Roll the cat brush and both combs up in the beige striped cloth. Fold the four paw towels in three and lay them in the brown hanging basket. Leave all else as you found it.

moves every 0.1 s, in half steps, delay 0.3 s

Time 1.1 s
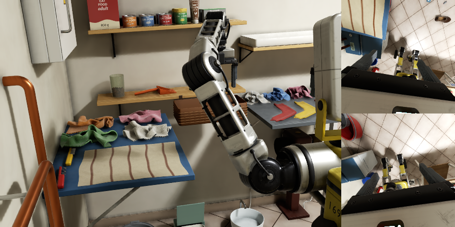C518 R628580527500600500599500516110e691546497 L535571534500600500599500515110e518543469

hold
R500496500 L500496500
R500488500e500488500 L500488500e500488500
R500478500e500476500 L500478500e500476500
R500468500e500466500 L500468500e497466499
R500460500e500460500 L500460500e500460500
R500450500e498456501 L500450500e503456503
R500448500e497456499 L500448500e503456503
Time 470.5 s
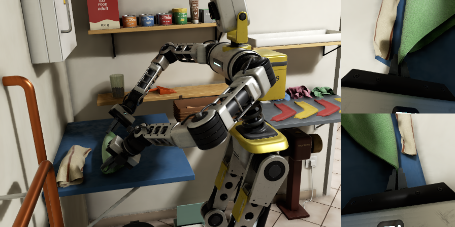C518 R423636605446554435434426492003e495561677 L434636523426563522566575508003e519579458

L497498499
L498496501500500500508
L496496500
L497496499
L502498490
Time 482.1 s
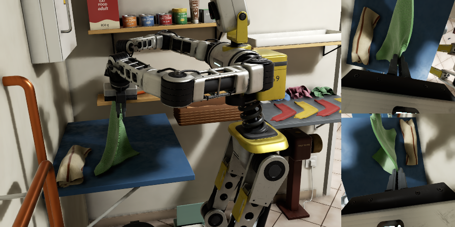C518 R437588587478589459406469485003e489543669 L450594545489593534598504519006e502555472

R512456477509502485500e487460460 L496456471513504499500
R509460481507502486500e489460461 L498458475511504500500
R507462482507502486500 L499462478509504500500
R507464482507502486500 L497464479509502500500
R507462482507502486500 L497464479511502500500
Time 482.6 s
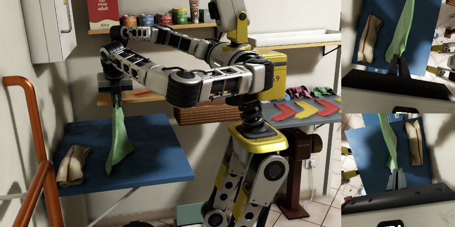C518 R440577581489593466403483485003e485535660 L449583538491590544599502516006e505554468

R505462482507504486500 L497464479511504500500
R505470487508504488500 L497468484509504500500
R503484492 L499484492
L499496498502500499500
L501500502
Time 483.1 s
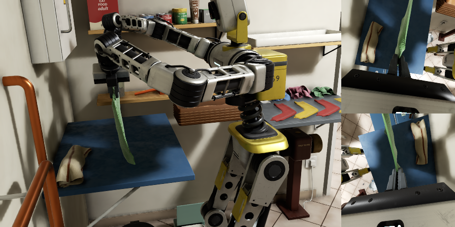C518 R442567576501596472401497487003e482529650 L448573532492585552599501513006e508552465

hold
hold
hold
hold
hold
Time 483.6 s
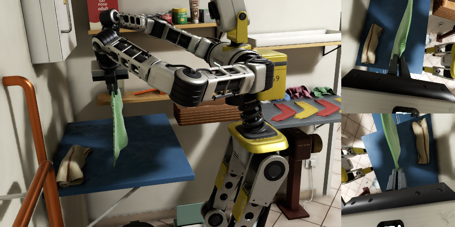C518 R443565575503597474401500488003e482527647 L448570531493584554599500512006e508552465

hold
hold
hold
hold
hold
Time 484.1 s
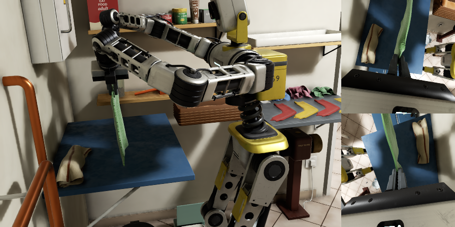C518 R443565575503597474401500488003e482527647 L448570531493584554599500512006e508552465

hold
hold
hold
hold
hold
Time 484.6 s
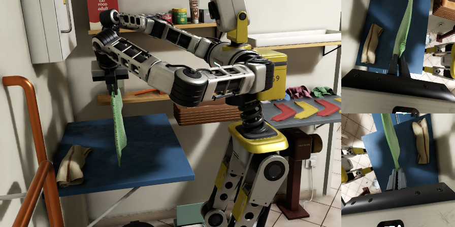C518 R443565575503597474401500488003e482527647 L448570531493584554599500512006e508552465

hold
hold
hold
hold
hold
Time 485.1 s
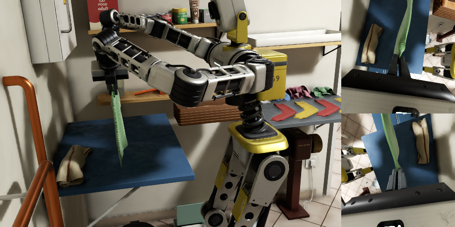C518 R442565575503597474401500488003e482527647 L448570531493584554599500512006e508552465

hold
hold
hold
hold
hold
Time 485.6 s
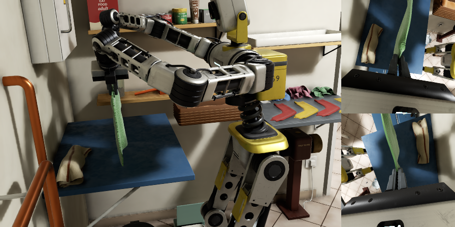C518 R443565575503597474401500488003e482527647 L448570531493584554599500512006e508552465

hold
hold
hold
hold
hold
hold
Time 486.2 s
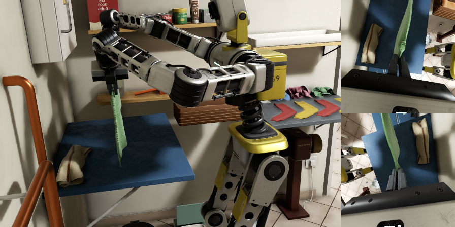C518 R443565575503597474401500488003e482527647 L448570531493584554599500512006e508552465

R484510498 L484510498
R470520496 L470520496
R461524495 L463526495
R468524497 L467524495e490500513
R496528500 L494526501
R523532503 L523530503
R537534505 L537536504
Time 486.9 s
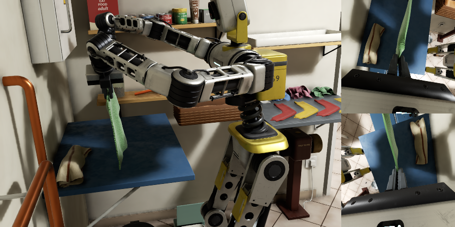C518 R437568575503597474401500488003e480529644 L443574531493584554599500512006e506553468

R537532505 L537534504
R537534504 L537534504
R537534504497500499500 L537534504
R537534505 L537534505500502500500
R536534506499498498500 L537534505
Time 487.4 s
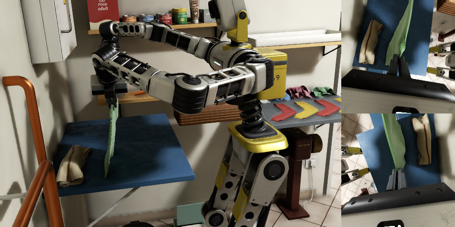C518 R442577575503597474401499488003e480532649 L447582531493584554599500512006e509557463

R537534504 L537534504
R537534504 L537534504500502500500
R537534505498500501500 L537534504
R537534505497500499500 L535536504
R537536505 L535534504
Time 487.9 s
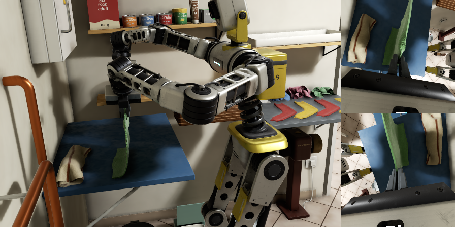C518 R453587577503596473401500487003e482536657 L458593532493584554599501512006e516563457

R535536504 L537534505499502498500e520504485
R535534504e508508514 L537534504e521506484
R537532505497498499500e508506514 L537534504500502500500
R537532504 L537534504
R537536504 L537534505
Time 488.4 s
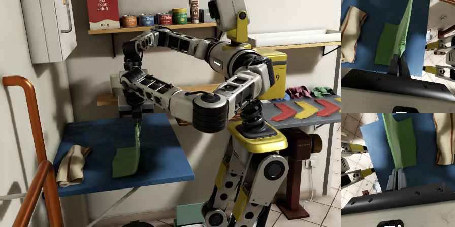C518 R462596578503596472401500487003e484539661 L467601534494584554599500511006e521566453

R537536504 L536536506
R537534505 L535534504
R537534505498500501500 L537534504500502500500
R536534506 L537534504
R536534506 L537536504
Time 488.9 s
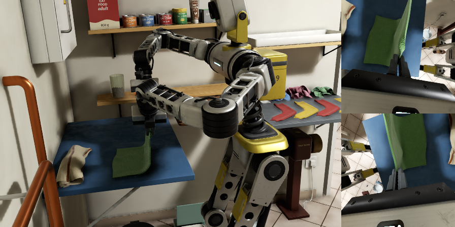C518 R472605579504596471401500486003e486542664 L477610535494584554600501510006e527569450

R537534504499498498500 L537534504
R537534504 L537534504500502500500
R535532504e503548516 L533532505
R521520504498500501500e505550511 L521520504
Re504522509
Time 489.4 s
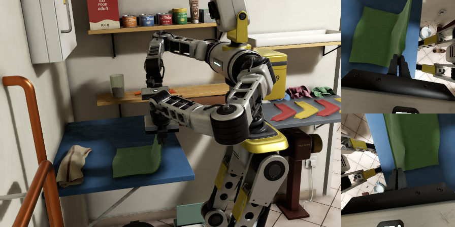C518 R482615580504595470401500486003e486547667 L488621536494584554600501509006e534573447

hold
hold
hold
hold
R506510499498502495500 L506510499503498497500
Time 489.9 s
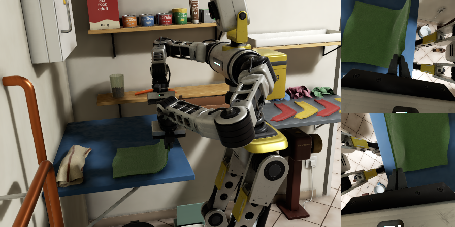C518 R486619581504595469401499486003e487553669 L491624537495584554600501509006e535574447

R514518498493504490500 L513520499506498493500
R517522499493506488500 L517524499507498490500
R515522500493506488500 L515522500508496488500
R500520500495508483500 L504518498507492482500
R484518498498510477500 L490514498507486475500
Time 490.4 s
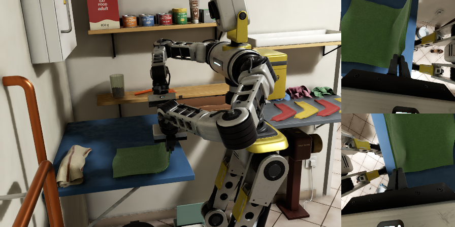C518 R488621581508594466401504488003e488554670 L493627536497582556600497510006e536575447

R477516497499512474500 L484512498505484472500
R477514497499512474500 L486512498504484470500
R477512497499510474500 L486510498504486470500
R477514497501510473500 L485510500502486471500
R477516497505512472500 L482512499498484470500
